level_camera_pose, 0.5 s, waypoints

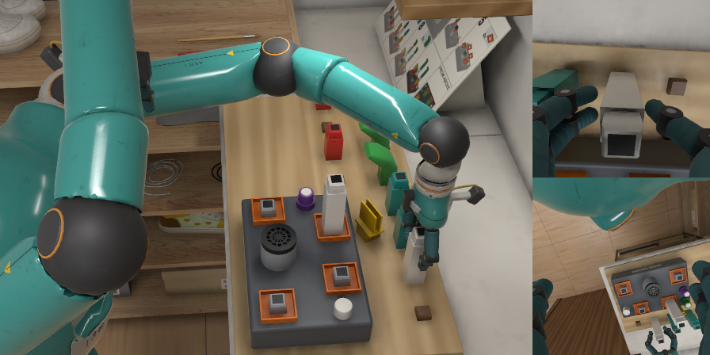R -181 629 699, 0 100 0, 14 0 99, 126, tips 0 -75 146, 12 74 147, -12 74 147. L 249 940 776, 0 100 0, 7 0 -100, 44, tips 0 31 145, 12 -30 147, -12 -30 147. Base. Camera 1030, 0 71 71, 100 0 0
R455657425500600500514500599126t500500500i500500500m500500500 L562735444500600500507500400044t500500500i500500500m500500500 B500500500

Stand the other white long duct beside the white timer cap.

L562735444500600500507500400033t500495500i500505500m500507500
